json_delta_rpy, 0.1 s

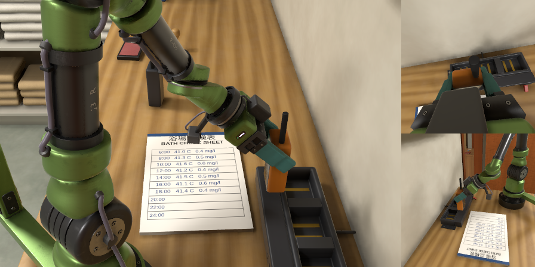R 357 -51 147, 52 -53 -67, -71 -71 1, 58. Camera -168 -371 643, 56 56 -61, 71 -71 0

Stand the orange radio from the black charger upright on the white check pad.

{"arm": {"position": {"x": -4.4, "y": 23.7, "z": -1.5}, "grip": 0.51}}
